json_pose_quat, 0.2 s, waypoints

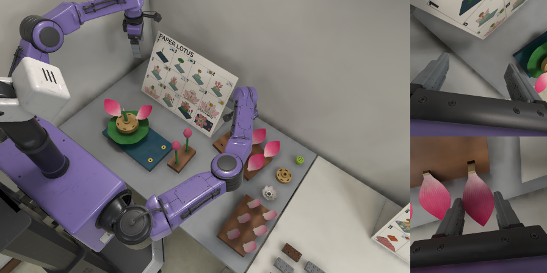R 715 -237 86, 30 -7 -95, 22 97 0, 51. L 620 276 258, -1 0 -100, -80 -59 0, 94. Base. Camera -4 -458 1085, 46 26 -85, 59 -80 7
{"right": {"position": [0.715, -0.237, 0.086], "rotation": [0.153, 0.112, 0.982, -0.017], "gripper": 0.051}, "left": {"position": [0.620, 0.276, 0.258], "rotation": [0.001, 0.893, -0.451, -0.002], "gripper": 0.094}, "base": [0.000, 0.000, 0.000]}

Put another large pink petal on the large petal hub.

{"right": {"position": [0.710, -0.232, 0.164], "rotation": [0.153, 0.107, 0.982, -0.016], "gripper": 0.050}}
